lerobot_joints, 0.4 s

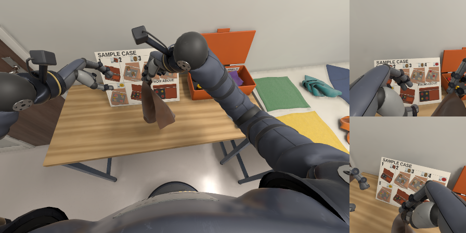R joints 50 13 -41 123 33 -99 75, 484 37 1197, 0 53 -85, 100 0 0, 0, tips 14 41 125, 25 47 125, 6 51 126, -10 43 56, -22 42 50. L joints 33 60 -23 137 52 -64 79, 478 157 1211, 21 -63 -75, -98 -13 -16, 37, tips 15 -21 124, 24 -72 126, 6 -73 125, -10 -40 66, -21 -39 60. Torso joints 828. Base. Head -8 58. Camera 118 -9 1525, 52 -7 -85, -14 -99 0
{"right_j1.pos": 49.5, "right_j2.pos": 13.4, "right_j3.pos": -41.3, "right_j4.pos": 122.8, "right_j5.pos": 33.4, "right_j6.pos": -98.7, "right_j7.pos": 75.4, "right_grip.pos": 0, "right_thumb_x.pos": 14.3, "right_thumb_y.pos": 40.9, "right_thumb_z.pos": 124.8, "right_index_x.pos": 24.5, "right_index_y.pos": 47.4, "right_index_z.pos": 124.8, "right_middle_x.pos": 6.1, "right_middle_y.pos": 51.2, "right_middle_z.pos": 125.7, "right_ring_x.pos": -10.1, "right_ring_y.pos": 42.6, "right_ring_z.pos": 55.8, "right_little_x.pos": -21.8, "right_little_y.pos": 41.8, "right_little_z.pos": 50.5, "left_j1.pos": 32.5, "left_j2.pos": 60.3, "left_j3.pos": -23.3, "left_j4.pos": 137.5, "left_j5.pos": 52.1, "left_j6.pos": -63.5, "left_j7.pos": 78.5, "left_grip.pos": 38, "left_thumb_x.pos": 15.4, "left_thumb_y.pos": -20.8, "left_thumb_z.pos": 124.2, "left_index_x.pos": 23.7, "left_index_y.pos": -72.2, "left_index_z.pos": 125.6, "left_middle_x.pos": 6.3, "left_middle_y.pos": -73.0, "left_middle_z.pos": 124.9, "left_ring_x.pos": -10.0, "left_ring_y.pos": -40.1, "left_ring_z.pos": 66.1, "left_little_x.pos": -21.4, "left_little_y.pos": -39.3, "left_little_z.pos": 59.9, "t1.pos": 828.4, "forward.pos": 0.0, "left.pos": 0.0, "turn_left.pos": 0.0, "pan.pos": -7.9, "tilt.pos": 58.1}

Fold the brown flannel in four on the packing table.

{"right_j1.pos": 51.5, "right_j2.pos": 13.8, "right_j3.pos": -42.3, "right_j4.pos": 121.9, "right_j5.pos": 34.6, "right_j6.pos": -97.8, "right_j7.pos": 71.1, "right_grip.pos": 0, "right_thumb_x.pos": 21.1, "right_thumb_y.pos": 84.2, "right_thumb_z.pos": 98.7, "right_index_x.pos": 16.2, "right_index_y.pos": 27.2, "right_index_z.pos": 114.0, "right_middle_x.pos": 3.9, "right_middle_y.pos": 28.9, "right_middle_z.pos": 111.6, "right_ring_x.pos": -10.2, "right_ring_y.pos": 42.6, "right_ring_z.pos": 55.8, "right_little_x.pos": -21.3, "right_little_y.pos": 41.5, "right_little_z.pos": 51.1, "left_j1.pos": 29.9, "left_j2.pos": 63.7, "left_j3.pos": -23.2, "left_j4.pos": 139.0, "left_j5.pos": 49.0, "left_j6.pos": -60.1, "left_j7.pos": 73.6, "left_grip.pos": 39, "left_thumb_x.pos": 15.3, "left_thumb_y.pos": -20.4, "left_thumb_z.pos": 124.0, "left_index_x.pos": 23.8, "left_index_y.pos": -72.8, "left_index_z.pos": 124.8, "left_middle_x.pos": 6.4, "left_middle_y.pos": -73.6, "left_middle_z.pos": 124.9, "left_ring_x.pos": -10.0, "left_ring_y.pos": -40.2, "left_ring_z.pos": 65.7, "left_little_x.pos": -21.2, "left_little_y.pos": -39.0, "left_little_z.pos": 59.5, "t1.pos": 828.4, "forward.pos": 0.0, "left.pos": 0.0, "turn_left.pos": 0.0, "pan.pos": -7.9, "tilt.pos": 58.0}
